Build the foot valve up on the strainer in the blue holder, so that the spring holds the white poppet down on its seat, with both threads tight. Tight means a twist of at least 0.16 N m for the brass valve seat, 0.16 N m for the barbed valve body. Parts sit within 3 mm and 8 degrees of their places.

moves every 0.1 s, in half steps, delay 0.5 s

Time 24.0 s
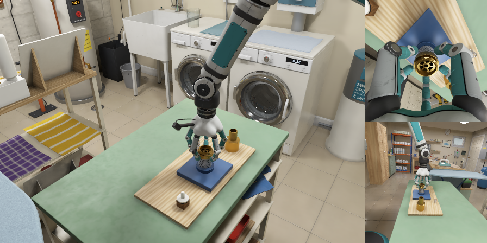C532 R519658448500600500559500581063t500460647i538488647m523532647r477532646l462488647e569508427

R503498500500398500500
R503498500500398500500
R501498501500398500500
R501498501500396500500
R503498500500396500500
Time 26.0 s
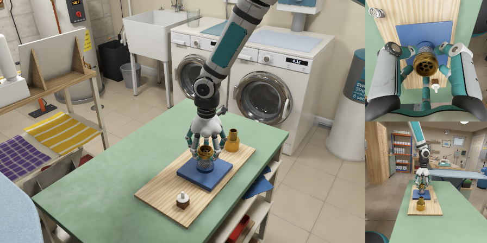C532 R520658448500600500492500400063t500461647i538488647m523532647r477532646l462488647e569508427

R503498503500510500500t500505500i495501500m497495500r503496500l506502500
R503498503500518500500t500505500i495501500m497495500r503496500l506502500
R503498500500532500500t500505500i495501500m499499500r503496500l501500499
R503498500500562500500t500502499i497501498m497497498r501498499l505501498
R503500500500588500500t500506497i492503496m494492496r504494497l510503496
R503500500500600500500t500509496i487505494m491488494r507489495l516504494
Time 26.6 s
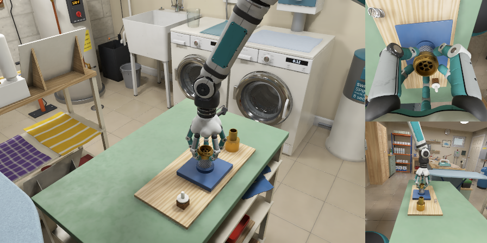C532 R520658447500600500489500401055t500465647i534489647m521529647r479529646l466489647e569508428

R503498500500602500500t500510496i486505495m490487494r508489495l516505494
R503498500500602500500l516504494
R503498500500602500500m491488494
R503498500500602500500
R503498500500602500500
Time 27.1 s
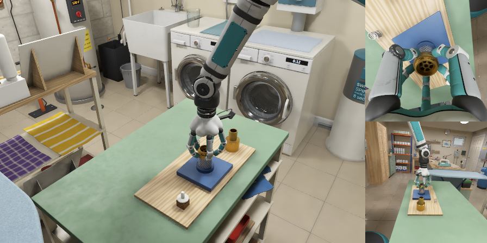C532 R520658448500600500454500411051t500467647i532490647m520527647r480527647l468490647e569508428

R503498500500602500500
R503498500500602500500
R503498500500602500500
R504498502500602500500
R504498502500602500500
